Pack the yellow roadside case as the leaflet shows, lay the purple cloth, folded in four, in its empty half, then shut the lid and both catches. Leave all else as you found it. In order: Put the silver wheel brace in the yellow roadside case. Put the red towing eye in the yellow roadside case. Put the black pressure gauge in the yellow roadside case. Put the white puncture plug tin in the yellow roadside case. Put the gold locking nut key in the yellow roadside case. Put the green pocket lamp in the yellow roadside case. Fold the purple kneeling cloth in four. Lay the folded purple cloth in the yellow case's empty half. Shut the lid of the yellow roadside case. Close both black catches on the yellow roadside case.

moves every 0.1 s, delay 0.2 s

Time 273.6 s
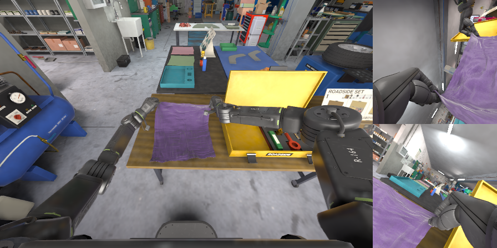C548 R536612389484585551508450586000t512534605i515542605m502539606r489539602l477540591e591556298 L460612397535540585447583482000t510467606i515458605m502460605r490462602l477460592e426601284 E500548

R500479463503492500500e524487485 L498466460500510511500
R500484458502492500500 L499465456500511513500
R500499458502494500500 L499477453499511514500
R500514460501495500500 L500494452499510514500
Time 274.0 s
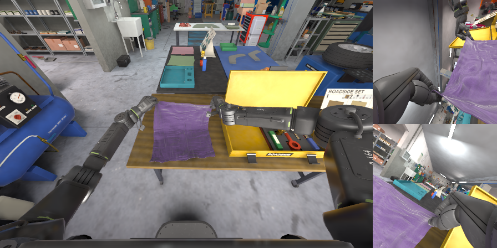C548 R536606382482584552503448585000t512534605i515541605m502539606r489539602l477540591e597553295 L459605388537543582439578487000t510467606i515458605m502460605r490462602l477460592e414600278 E500548

R499526463 L500513453499509513500
R499530464 L500526456499508512500
R499532465500498501500e507519491 L499533459498507512500
R499533465 L499536460498506512500
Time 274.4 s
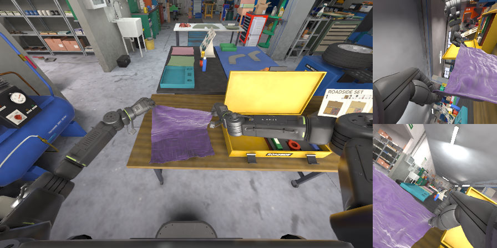C548 R536609369479583552498447585000t512534605i515541605m502539606r489539602l477540591e604555289 L459601374538550578426567494000t510467606i515459605m502460606r490462602l477460592e399595270 E500548

R500533465500498500500 L499537460498506512500
R500533465 L499537460499506511500
R500533465500498500500 L500537461499506511500
R500533466e502519492 L500537461499506511500
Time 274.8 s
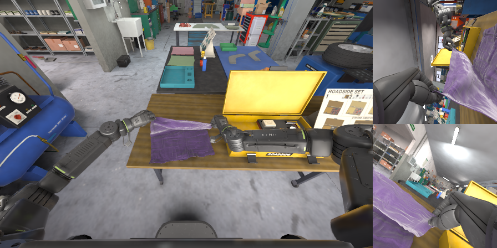C548 R536619358477583552497447584000t512534605i515541605m502539606r489539602l477540591e607561286 L459612361537556574418557498000t510467606i515459605m502460606r490462602l477460592e394594261 E500548

R500533465 L499537461498506511500
R499533465500499500500 L499537461498506512500e490495483
R499533466500498500500 L499537461498506512500e490494484
R499532467 L500536462499506511500e492495485
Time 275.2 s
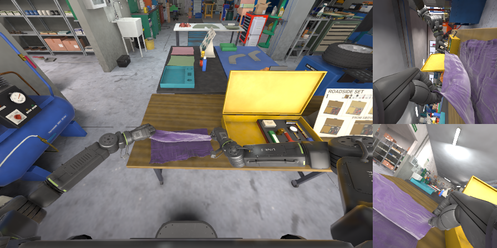C548 R535630347477583551496447584000t512534605i515541605m502539606r489539602l477540591e608568283 L458624348534561571411546503000t510467606i515459605m502460606r490462602l477460592e390595254 E500548

R500527472 L500531466499505509500
R500521478 L500525473499504508500
R500513486499499500500 L500516482
hold
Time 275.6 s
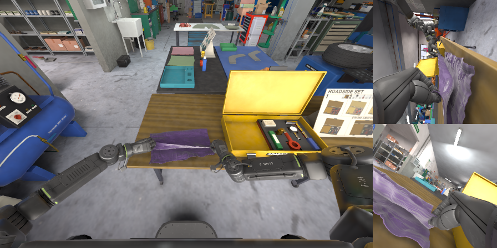C548 R535641337476583551494446584000t512534605i515541605m502539606r489539602l477540591e607574280 L458636336531566569407535508000t510467606i515459605m502460606r490462602l477460592e388593248 E500548

R500502496
R500500498500500500500
hold
hold
